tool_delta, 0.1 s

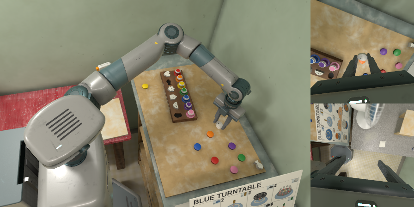R 219 548 -145, 0 100 0, 24 0 -97, 128. L 371 946 584, 1 100 0, 67 0 -74, 38. Base. Camera 1888, 5 81 59, 100 -6 0

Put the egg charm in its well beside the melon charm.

R500500500500500500500 L476454482500499553494 B500500500
